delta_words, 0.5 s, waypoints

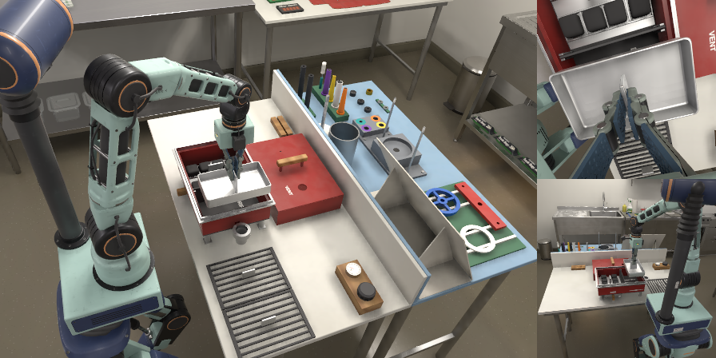R -44 913 946, 1 100 0, 93 -1 36, 5. Base. Camera 1940, 4 70 71, 100 -6 0

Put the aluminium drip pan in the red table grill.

R left 11 down 54 away 4 tipaway 0 close 5 B500500500
